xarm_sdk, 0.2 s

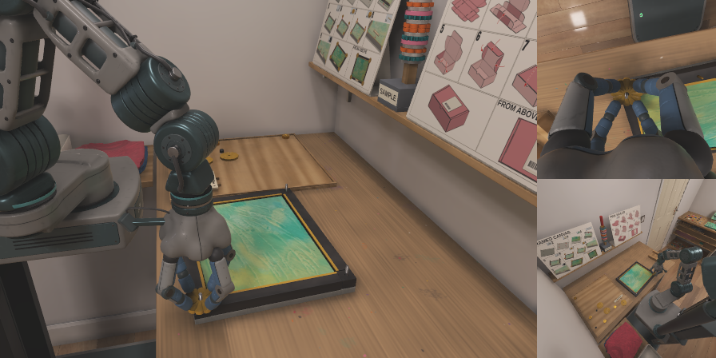R 276 -296 55, 0 0 -100, 82 57 0, 36, tips 0 -27 156, 27 0 156, 0 28 156, -28 0 156. Base. Camera 256 -844 520, 21 87 -44, 97 -23 1
arm.set_servo_cartesian([275.8, -296.0, 55.0, -179.8, -0.1, 124.7])
arm.set_gripper_position(192)
arm.move_thumb(0.0, -26.8, 156.1)
arm.move_index(27.4, 0.0, 156.0)
arm.move_middle(0.0, 28.4, 156.3)
arm.move_ring(-27.8, 0.0, 156.1)
base.move(0.0, 0.0, 0.0)

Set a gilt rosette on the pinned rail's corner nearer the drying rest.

arm.set_servo_cartesian([275.7, -296.3, 54.8, -179.8, -0.1, 124.7])
arm.set_gripper_position(114)
arm.move_thumb(0.0, -14.8, 150.1)
arm.move_index(7.4, 0.0, 146.0)
arm.move_middle(0.0, 8.4, 146.3)
arm.move_ring(-7.7, 0.0, 146.1)
base.move(-0.1, 0.0, 0.0)
